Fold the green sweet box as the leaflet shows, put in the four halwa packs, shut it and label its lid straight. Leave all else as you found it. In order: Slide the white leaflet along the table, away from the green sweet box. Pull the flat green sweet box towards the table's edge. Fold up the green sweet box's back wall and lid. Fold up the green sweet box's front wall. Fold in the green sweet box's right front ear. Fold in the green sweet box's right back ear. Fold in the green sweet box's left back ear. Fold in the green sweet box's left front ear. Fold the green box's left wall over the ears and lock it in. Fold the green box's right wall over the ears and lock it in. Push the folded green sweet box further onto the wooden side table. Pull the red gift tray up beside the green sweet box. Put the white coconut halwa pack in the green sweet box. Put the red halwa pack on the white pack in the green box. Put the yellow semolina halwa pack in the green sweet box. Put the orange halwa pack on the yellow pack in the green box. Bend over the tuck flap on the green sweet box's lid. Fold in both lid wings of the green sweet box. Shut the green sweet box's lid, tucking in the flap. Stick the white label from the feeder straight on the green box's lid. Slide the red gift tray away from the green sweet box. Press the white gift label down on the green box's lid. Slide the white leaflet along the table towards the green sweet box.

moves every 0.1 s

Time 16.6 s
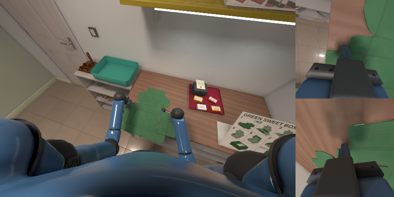C556 R552694335506596529470529409000e557653240 L457695364509595530596500471000e450651268

R500493503495505515500 L502492499499500500500
R499498501495507517500 L506497486497500501500
R499499500495507517500 L510499472496501501500
R499498501495507517500 L512500466496501500500
R499498501495507517500 L513501466495500500500
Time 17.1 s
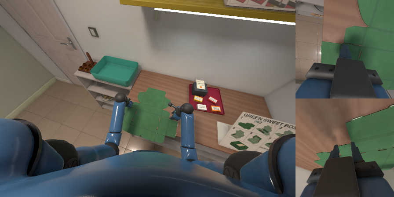C556 R551692336479596520453508412040e557653246 L461693355509596525595499470000e450652262

R499498501495506517500 L512501467495500501500
R499498502495506517500 L512501467495500500500
R499497502495507516500 L512500467494500500500
R499497502495507516500 L512500467494500501500
R499497501495507517500 L512500467495500500500
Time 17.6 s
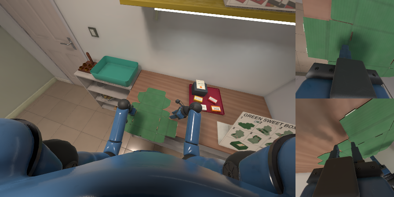C556 R551691337452586515444483419040e559653251 L468693336507599515596497471000e450653251

R500496501495507517500 L512500466495500500500
R500496502495506517500 L512500466495501500500
R500497502495506517500 L512501467495501500500
R500496503495507517500 L512501467495500501500
R500496503495507517500 L512500467495500501500
